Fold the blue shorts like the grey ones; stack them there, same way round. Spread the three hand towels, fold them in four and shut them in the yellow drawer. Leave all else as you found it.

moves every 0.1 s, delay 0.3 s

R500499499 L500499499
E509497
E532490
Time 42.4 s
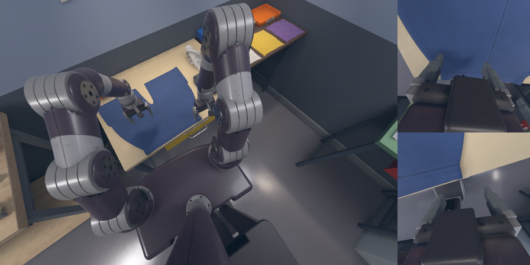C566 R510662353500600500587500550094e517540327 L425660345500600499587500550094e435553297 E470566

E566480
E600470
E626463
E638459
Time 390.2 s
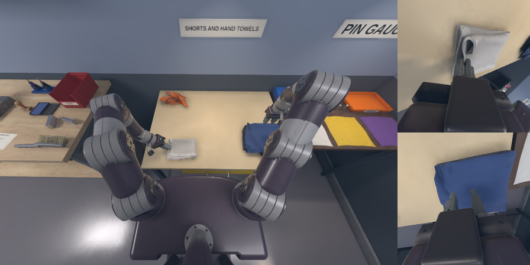C558 R607658370505599510600495500034e579555319 L457693345559581500581441500005e429580327 E500558

L486493499
L486494499
L488494499500500501500
L493492499500501505500
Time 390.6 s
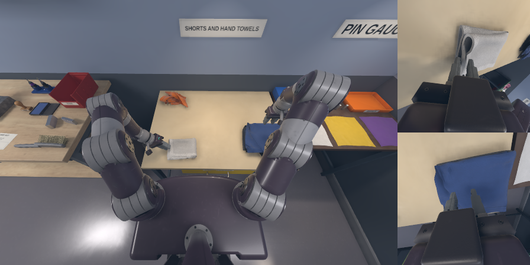C558 R607658370505599510600495500034e579555319 L454691345559581500581441500018e428578326 E500558

L497490499500500510500
L500488499500500513500
L501487499500500513500
L503488500500500511500
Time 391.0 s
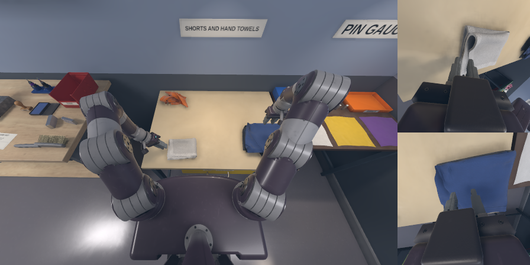C558 R607658370505599510600495500034e579555319 L450689345555584500584445500018e426575324 E500558

L503490499500500508500
L502494499500500504500
hold
L500499499
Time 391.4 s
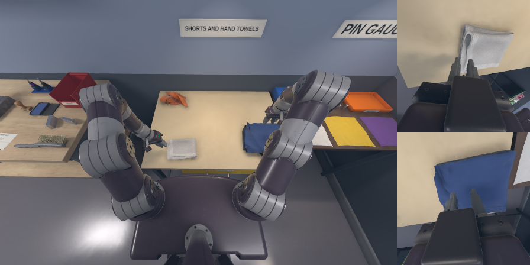C558 R607658370505599510600495500034e579555319 L450684345539592500592461500018e434566322 E500558

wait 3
L500500499
hold
L500500499
hold
hold
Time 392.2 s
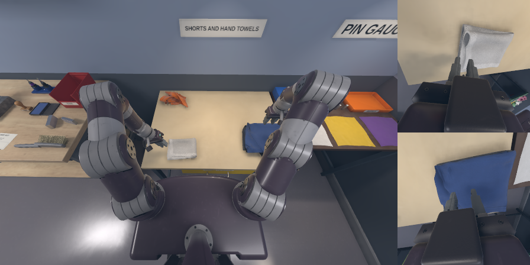C558 R607658370505599510600495500034e579555319 L451683345538593500593462500018e436564322 E500558

L511501501500500506496
L522503502499500511494
L526505502499500512500
L523509502500500511500
L518516501500500510500
L514520502501500508500
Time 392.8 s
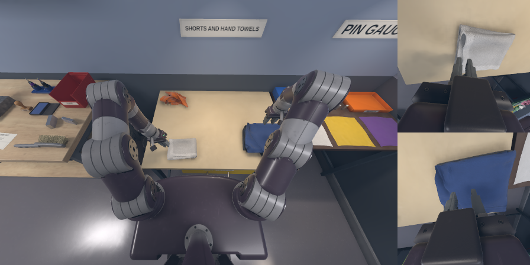C558 R607658370505599510600495500034e579555319 L455684346530595500595470500012e443563323 E500558

L508515501501500505500
hold
L499500498500500500500
hold
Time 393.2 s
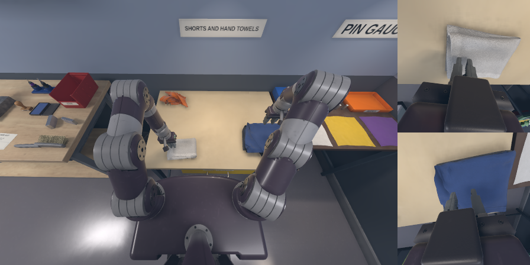C558 R607658370505599510600495500034e579555319 L463690346515599499599485500012e454566328 E500558

hold
L500501500
L500504500
L499505499
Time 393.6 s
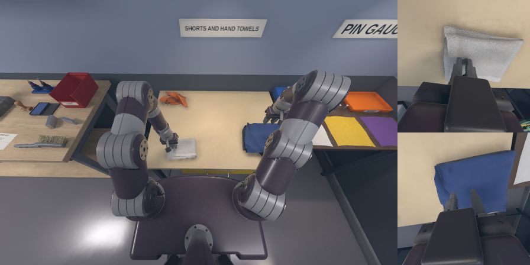C558 R607658370505599510600495500034e579555319 L464692346514599499599486500012e455567328 E500558

L499505499
L499505499
L499506499
L499499499
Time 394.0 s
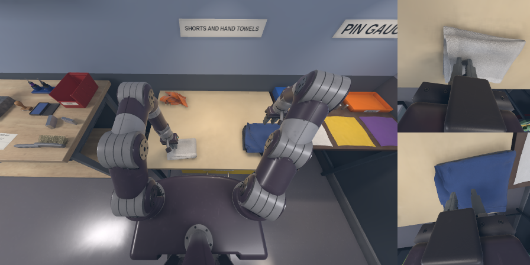C558 R607658370505599510600495500034e579555319 L464693347514599499599486500012e455569329 E500558

hold
hold
hold
hold
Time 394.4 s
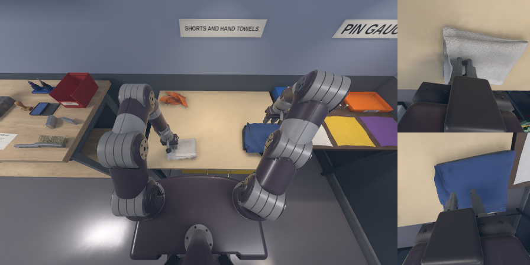C558 R607658370505599510600495500034e578555319 L464695347514599500599486500012e455570329 E500558

L500500499
hold
L497500499
L493500498
L489501498
L485501498
L482501498
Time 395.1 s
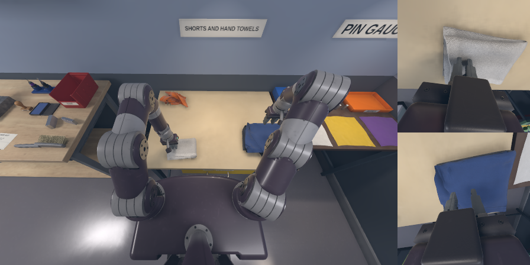C558 R607658370505599510600495500034e579555319 L464694347514599499599486500012e455570329 E500558

L482501498
L482502499
L482502499
L482501498
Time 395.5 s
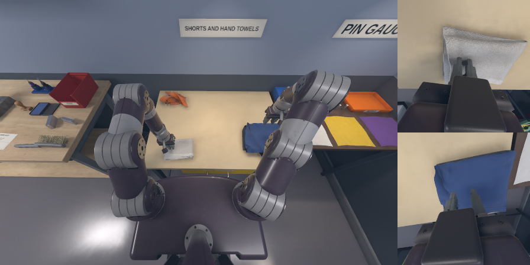C558 R607658370505599510600495500034e579555319 L458694346514599499599486500012e450570329 E500558

L482502498
L482502498
L482502498
L481502498
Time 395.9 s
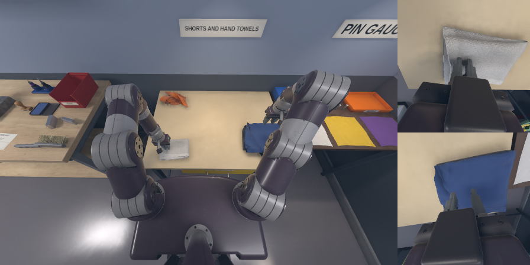C558 R607658370505599510600495500034e578555319 L451695346514599499599486500012e445570328 E500558

L481502498
L482502497
L482502497
L482502498
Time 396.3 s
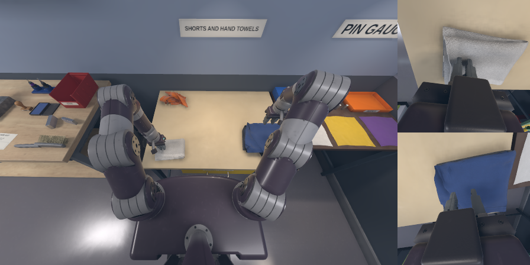C558 R607658370505599510600495500034e579555319 L444695346514599500599486500012e439571328 E500558

L482502498
L484502498
L486503498
L491502499
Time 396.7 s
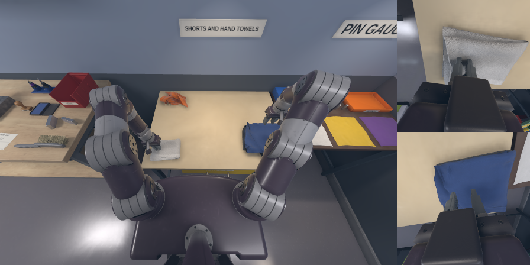C558 R607658370505599510600495500034e578555319 L437695345514599500599486500012e434571327 E500558

hold
hold
hold
R489499501501498501500 L499497499
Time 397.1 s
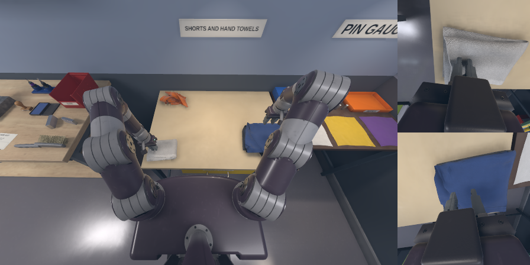C558 R607658370505599510600495500034e579555319 L432695345514599500599486500012e430571326 E500558

R477499503501496501500 L499491499501500501500
R464498506501493502500 L498484499
R456498507502491503500 L498479499
R453499508502491503500 L498478500
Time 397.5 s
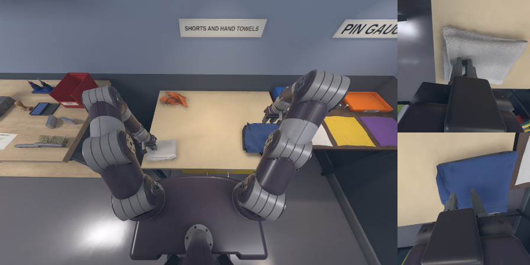C558 R604659371504599511600496502034e578554319 L431694345514599500599486500012e430571326 E500558

R454500508502491503500 L499480500500501500503
R454499509502491503500 L499482500500503500500
R454500509502491502500 L498483501501506501504
R454502510503492502500 L497485501501508502500
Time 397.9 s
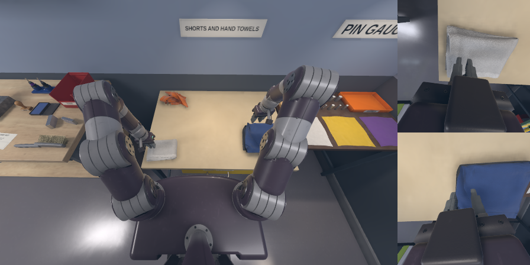C558 R587658374500599513599498514034e571552320 L431686345513599500599487500014e432564323 E500558

R454503511503492502500 L496486502501508502504
R455504511503492501500 L497486503500508502500
R454505511502492501500 L497487503500508502504
R455506512502492502500 L497488504501508501500
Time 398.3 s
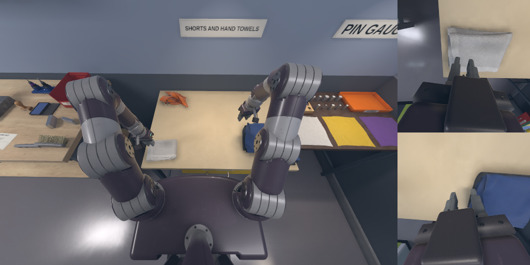C558 R568659379496599516597500526034e562551322 L430679346511599501599489491023e433559320 E500558

R455507511503491502500 L496488504501508501503
R455507512503491501500 L496488504501508502500
R455508511503492501500 L497488504501508502504
R456508511503492502500 L497489504501508501500
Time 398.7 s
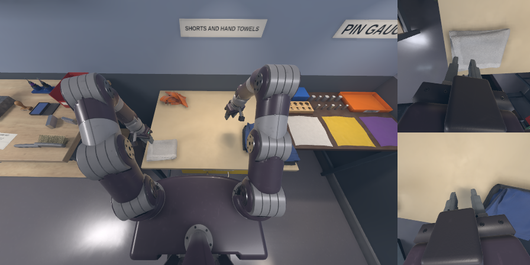C558 R549662384492598518593500537034e553554325 L429674347510600500597491479030e435555318 E500558

R456508511503492502500 L497490504501509502500
R456508511503492502500 L497491504501511502500
R456509511503492503500 L498490504500512502500
R456510511504492504500 L498490504500512502500
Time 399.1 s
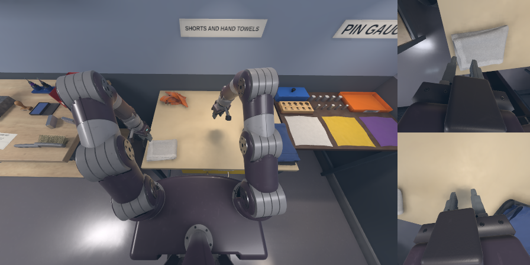C558 R530665389489597521588500548034e543558329 L427670350507600501594493468034e436552316 E500558

R457511511504492504500 L498491504500512502500
R456513511504492503500 L498491504501513502500
R456514511504492503500 L498492504501513502500
R457515511504492503500 L499492504500513502500
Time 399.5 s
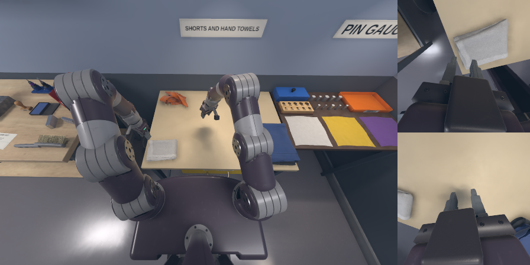C558 R512670394483596523582500557034e534564332 L426666352504600500588496452034e437551315 E500558

R459514510504493503500 L499492504500512502500
R465513508503494503500 L499493504501510502500
R474509506503495503500 L500495503501508502500
R486504503502497502500
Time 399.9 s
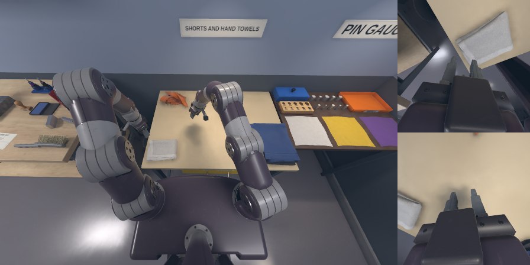C558 R494676399478594525575500566034e526574334 L425663354502600500577499436034e438550314 E500558

R496501501
L501499499500500500500
hold
hold
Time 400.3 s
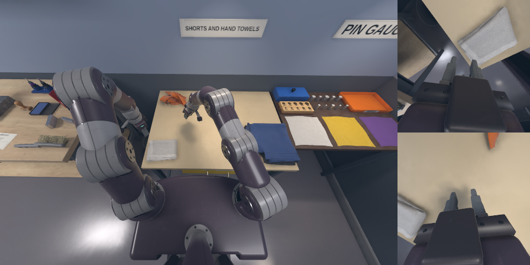C558 R484680401474593526571500571034e520582335 L425662355500600501571501429034e439549314 E500558

hold
R502498500
R503498500
L502498499
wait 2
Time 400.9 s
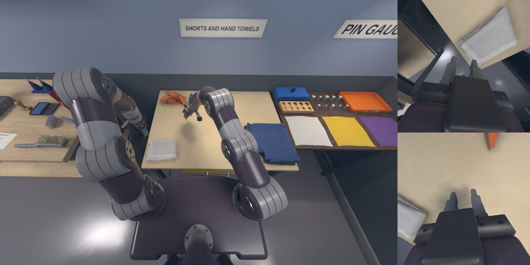C558 R485680401474593527571500571034e520582335 L425662355500600501571501429034e439549314 E500558

hold
B504499500
B515498500
B530495500
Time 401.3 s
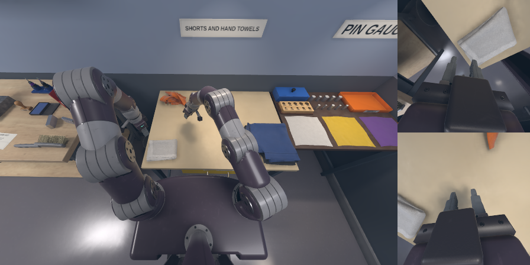C558 R485679401474593527571500571034e521582336 L425662355500600501571501429034e439549314 E500558

L501501503 B542493500
B548492500
B547493500
B539494501
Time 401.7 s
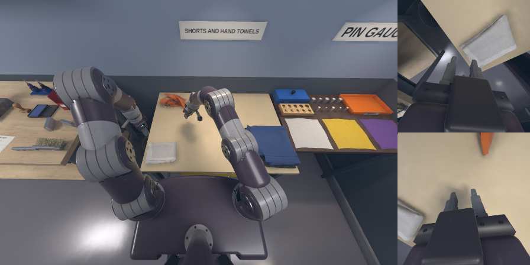C557 R485679403474593527571499571034e521582336 L425661356500600501571501429034e439549314 E500558

B526496501
B511498500
hold
hold
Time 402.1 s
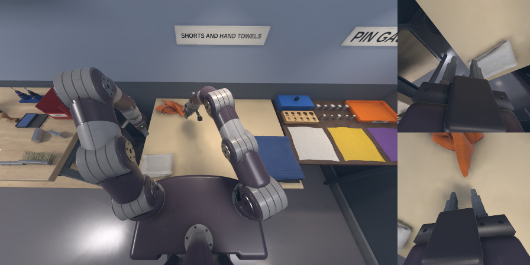C558 R485680400473593526571500571034e520582332 L424662354500600500571500429034e438549310 E500558

hold
hold
hold
hold
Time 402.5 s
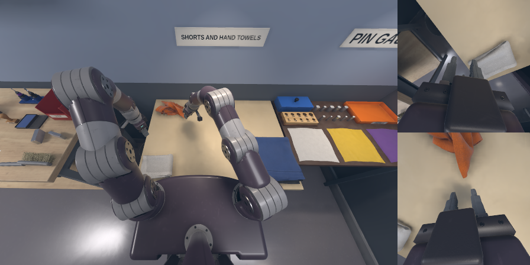C558 R485679401474593527571500571034e521581336 L425661355500600501571501429034e439549314 E500558

R501498498
hold
hold
R501500500
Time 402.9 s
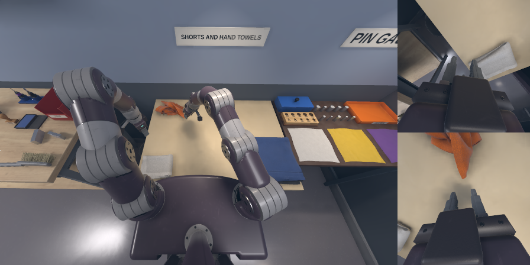C558 R485680401474593526571500571034e521582335 L425662355500600501571501429034e439549313 E500558

R499502502501499501500
R497505505502499502503
R494508508503498503500
R492511509503498504504
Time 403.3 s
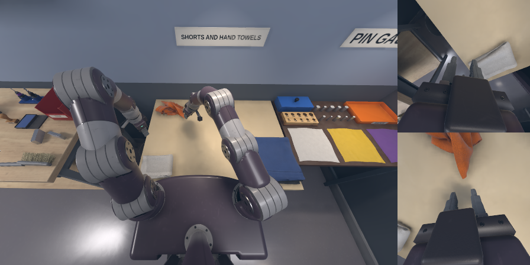C558 R485680401473593527571500571034e521582336 L425662355500600501571501429034e439549314 E500558

R492512510504497504500
R492514510504497504500
R493514509503498504500
R493514508502498503500
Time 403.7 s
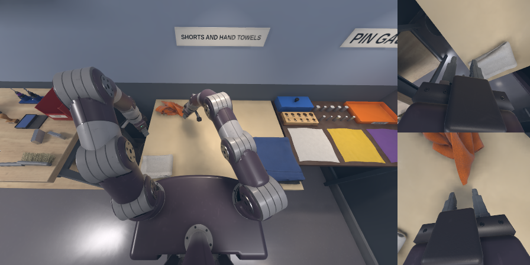C558 R482684405469590529569500573039e520587337 L425662355500600501571501429034e439549314 E500558

R493514507502498502500
R493515506502498502500
R495512504
R497509503501499501500
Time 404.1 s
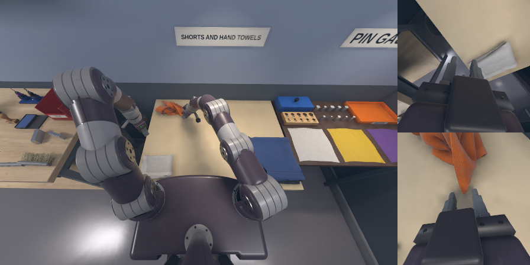C558 R478690409464588531566500575039e520597339 L425662355500600501571501429034e439549314 E500558

R498504501
hold
hold
hold
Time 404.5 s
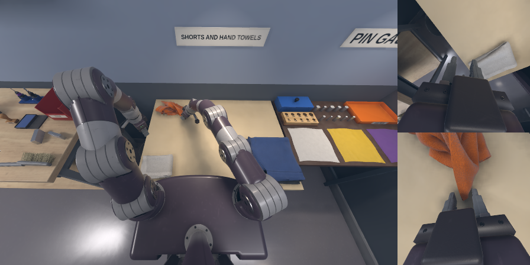C558 R476696411462587532564500577039e520606339 L425662355500600501571501429034e439549314 E500558

R500499501501500500491
R498499502
R498499502
R500499500
hold
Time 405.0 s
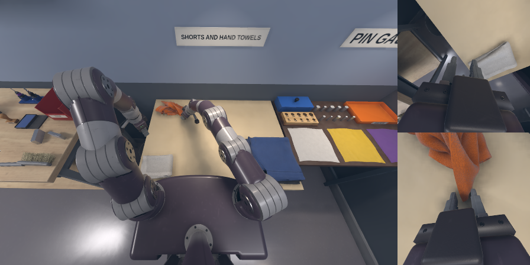C558 R475696412462587532564500577030e520607339 L425662355500600501571501429034e439549314 E500558

hold
hold
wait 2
R501499499501500500470
hold
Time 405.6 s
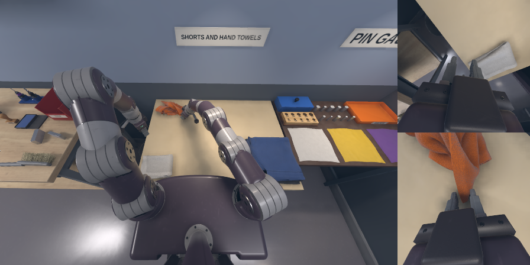C558 R475696413462587532564500577030e519609339 L425662355500600501571501429034e439549314 E500558

hold
hold
hold
hold
hold
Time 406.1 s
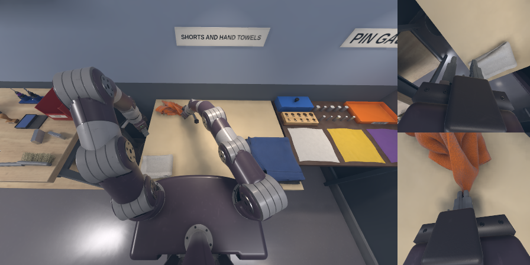C558 R475696413462586533564499577003e519608339 L425662355500600501571501429034e439549314 E500558

hold
R506493493499500500500
R512488487
R520485479498500499500
R525486474497500498500
R529488471497499497500
R530491469497498497500
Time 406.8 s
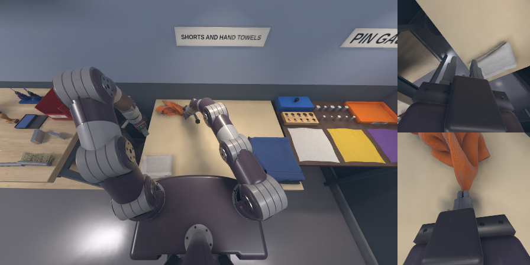C558 R478693409462587532564500577003e520602339 L425662355500600501571501429034e439549314 E500558

R532493469497499496500
R532495469497499496500
R532496468496499496500
R532497468496498497500
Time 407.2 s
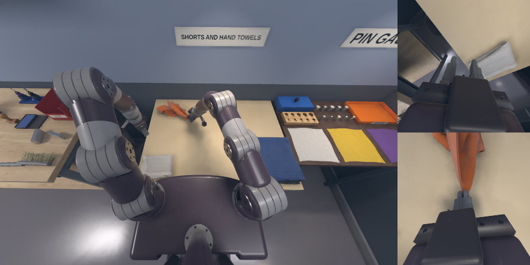C558 R489688398465589529563500577003e524586338 L425662355500600501571500429034e439549314 E500558

R532498468497498496500
R532500469497498496500
R532500468497499496500
R531500468497498496500
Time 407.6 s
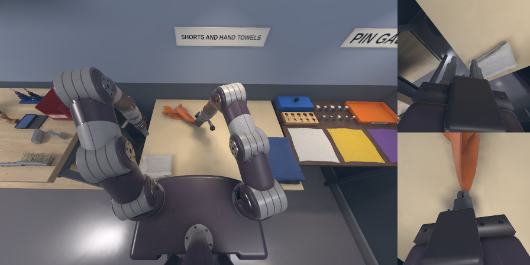C558 R502687386469592524562500578003e529576336 L425662355500600501571500429034e439549314 E500558

R531500468497498496500
R531501469497498496500
R532501468497498495500
R531501469497498495500e514491497 Le500501500
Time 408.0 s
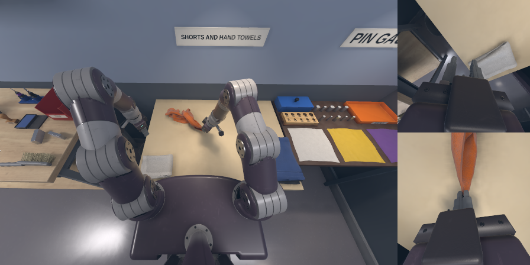C558 R514686374473594520560500580003e535570333 L425662355500600501571500429034e439549314 E500558

R526501473497499496500
R519501479497499497500
R511500488
hold
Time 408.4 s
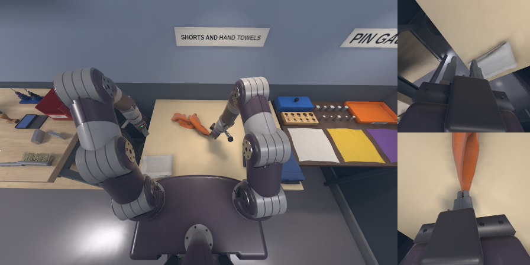C558 R527687361478596516558500581003e541566330 L425662355500600501571501429034e438549314 E500558

hold
hold
hold
hold
R500500498
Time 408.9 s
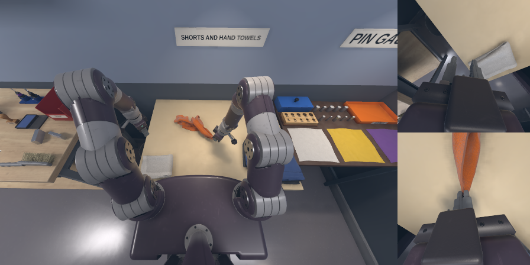C558 R530687358480597513558501582003e544565329 L425662355500600501571501429034e439549314 E500558

hold
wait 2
L505499503500504500500
L510499508500509500503
L516499514500514500500
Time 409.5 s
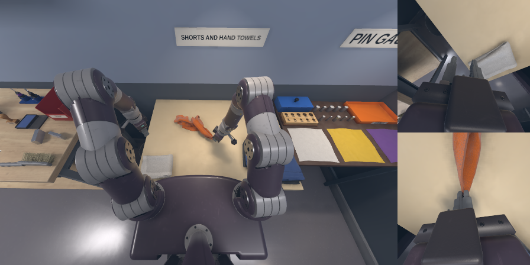C558 R530687357480597513558501582003e544565329 L425662355500600501571501429034e439549314 E500558

L520499517500517500500
L522500518500518500500
L523500518500519500500
L525500518500519500500
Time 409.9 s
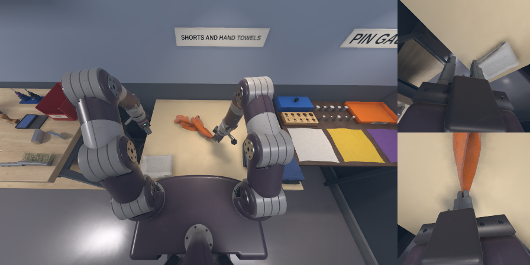C558 R530687357480597513558500582003e544565329 L429662360500600501559500419037e441550316 E500558

L526500518500519500503
L527500518501519500500
L527501518502518500500
L530502518503518500500
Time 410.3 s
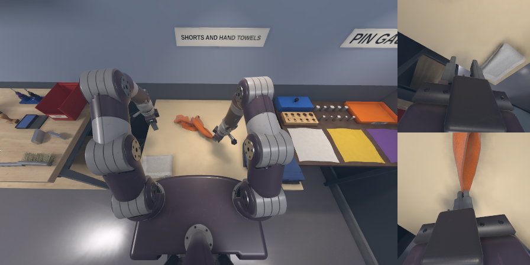C558 R530687357480597513558500582003e544565329 L439662367500600500535500406037e446553320 E500558

L532503519503518500500
L534503519503519501500
L534505518502519501500
L534505518502519500500
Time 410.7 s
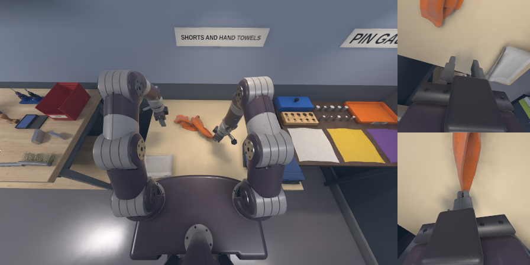C558 R530687357480597513558500582003e543565329 L451663375500600502509502400040e452556324 E500558

L533506517503519500500
L532506517503519500500
L530506516503518501500
L529506515503518501500
